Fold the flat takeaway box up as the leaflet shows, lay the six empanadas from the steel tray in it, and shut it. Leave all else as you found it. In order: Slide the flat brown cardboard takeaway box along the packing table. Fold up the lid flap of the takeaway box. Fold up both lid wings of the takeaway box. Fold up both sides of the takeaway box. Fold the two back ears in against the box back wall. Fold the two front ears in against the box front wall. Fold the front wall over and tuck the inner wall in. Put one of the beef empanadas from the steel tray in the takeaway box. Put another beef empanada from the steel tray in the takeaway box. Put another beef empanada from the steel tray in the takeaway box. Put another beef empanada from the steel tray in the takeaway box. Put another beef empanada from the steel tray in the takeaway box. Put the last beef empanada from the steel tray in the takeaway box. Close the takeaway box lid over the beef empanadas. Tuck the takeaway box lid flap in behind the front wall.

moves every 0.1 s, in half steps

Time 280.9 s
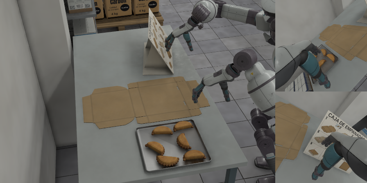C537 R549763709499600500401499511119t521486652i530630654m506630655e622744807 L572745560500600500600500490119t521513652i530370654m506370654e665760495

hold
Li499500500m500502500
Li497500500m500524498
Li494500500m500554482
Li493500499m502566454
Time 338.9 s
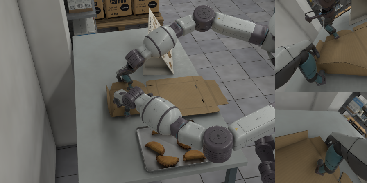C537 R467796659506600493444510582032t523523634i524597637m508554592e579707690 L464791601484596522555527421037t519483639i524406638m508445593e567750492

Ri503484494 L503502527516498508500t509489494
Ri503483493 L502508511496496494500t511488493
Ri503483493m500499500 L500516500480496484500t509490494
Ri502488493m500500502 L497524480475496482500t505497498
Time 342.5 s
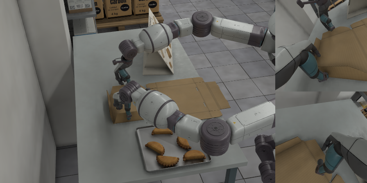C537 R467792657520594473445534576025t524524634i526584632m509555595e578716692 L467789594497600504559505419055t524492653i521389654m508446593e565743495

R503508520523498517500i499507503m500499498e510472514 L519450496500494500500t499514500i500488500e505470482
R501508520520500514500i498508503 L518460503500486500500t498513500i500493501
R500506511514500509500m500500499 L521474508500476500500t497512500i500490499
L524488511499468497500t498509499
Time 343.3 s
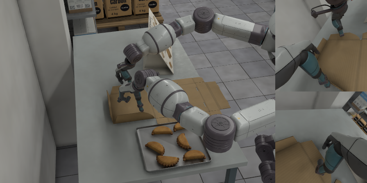C537 R467794661512598485442519579030t524524634i524593636m509555593e580711695 L476780598498600502584503446083t521512652i521372653m508446593e567733490

R500502500 L524494511498466499500
L521498512498468499500
L515502510499474497500
L512508507499484497500
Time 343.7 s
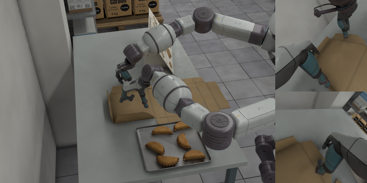C537 R467794661512598485442519579030t524524634i524593636m509555593e580712695 L480780600499600501595501468082t521512652i521374654m508446593e566731491

L507516503498492499500
L504520501498496499500
L500522500e499502502
L500524500
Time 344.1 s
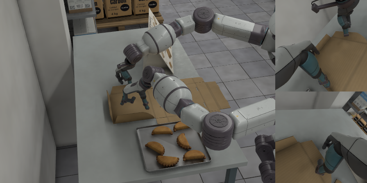C537 R467794661512598485442519579030t524524634i524593636m509555593e580712695 L481784600499600500595501470082t521512652i521374654m508446593e566732492

L500522500
L500522500
L500522500
L500524500
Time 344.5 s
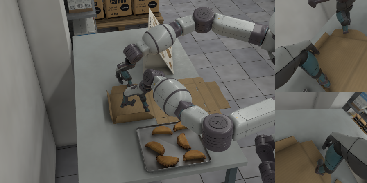C537 R467794661512598485442519579030t524524634i524593636m509555593e580711695 L481788600499600500595501470082t521512652i521374654m508446593e566734492

L500524500
L500522500
hold
L500504500
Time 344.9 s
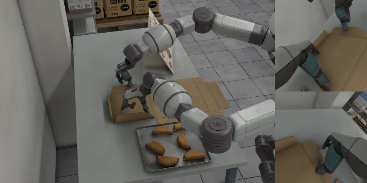C537 R467794661512598485442519579030t524524634i524593636m509555593e580712695 L481792600499600500595501470082t521512652i521374654m508446593e566736492

hold
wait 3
R502498501
hold
hold
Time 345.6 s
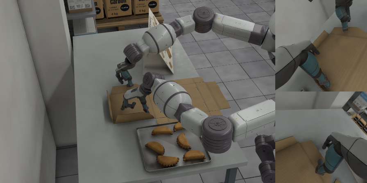C537 R467793661512598485442519579030t524524634i524593636m509555593e580711695 L481792600499600500595501470082t521512652i521374654m508446593e566736492

hold
L500504500
L500514500
L499524497
L499530497500498500500
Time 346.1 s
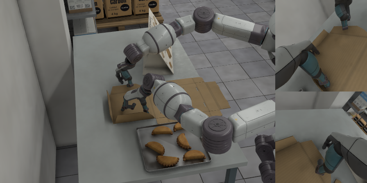C537 R467793661512598485442519579030t524524634i524593636m509555593e580711695 L481794600499600500595501470082t521512652i521374654m508446593e566738492

L499530497
L501528498
L500530500i501498499
L499530508500498500500
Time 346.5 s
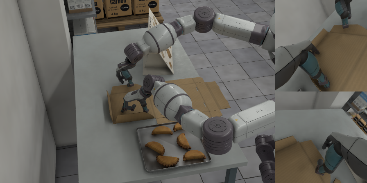C537 R468793661511598485442519579030t524524634i524593636m509555593e580711695 L481796600499600501596501471083t520513652i521373654m508446593e566739493

L501530515500496500500i501497499
L502530522t503498501
L503530527498498499500t506497502
L502530522t508497502i503495499
